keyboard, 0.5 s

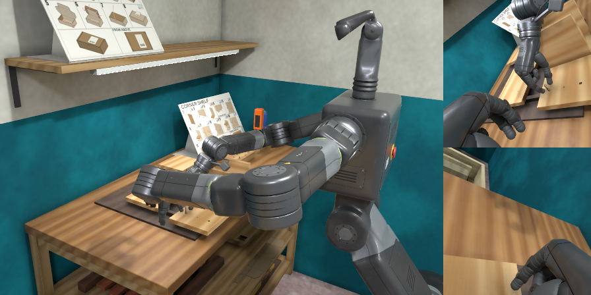R -98 623 1137, -5 100 -3, -86 -6 -50, 8, tips 15 30 125, 15 63 126, 7 44 71, -10 41 65, -22 39 59. L -141 525 917, -2 97 26, 8 26 -96, 39, tips 15 -20 124, 24 -74 125, 6 -74 125, -10 -40 65, -21 -39 59. Base. Camera 689, 1 34 94, 100 -3 0

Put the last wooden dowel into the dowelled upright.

R> d2 r56 w8 e3 x1 middle 0 0 3 L> x1
